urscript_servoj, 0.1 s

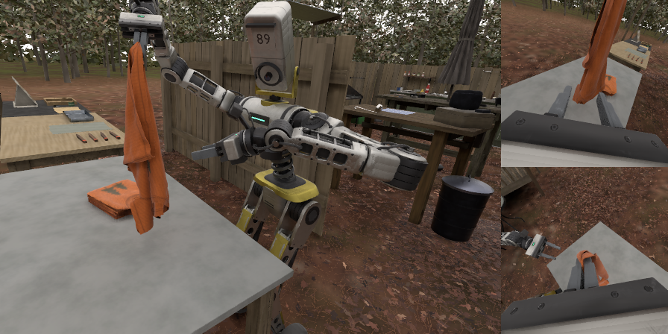R joints 120 25 -67 65 112 -88 -8, 498 -48 1360, 33 63 -71, 89 -46 0, 3. L joints 54 82 -44 132 106 -31 -13, 419 159 1125, 55 -77 -34, -82 -58 0, 47. Torso joints 408. Base. Camera 733 772 1347, -57 -74 -35, -80 60 6
servoj([2.0981, 0.4373, -1.1679, 1.1389, 1.9633, -1.5347, -0.1357]) # right
rq_move(249) # right
servoj([0.9386, 1.4382, -0.7669, 2.3028, 1.8426, -0.5399, -0.2258]) # left
rq_move(145) # left
set_torso([0.408])
set_base([0.000, 0.000, 0.0000])

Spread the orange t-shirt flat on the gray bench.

servoj([2.1133, 0.4344, -1.1904, 1.1661, 1.9219, -1.5078, -0.0469]) # right
rq_move(255) # right
servoj([0.9464, 1.4464, -0.7807, 2.3391, 1.7281, -0.5153, -0.1020]) # left
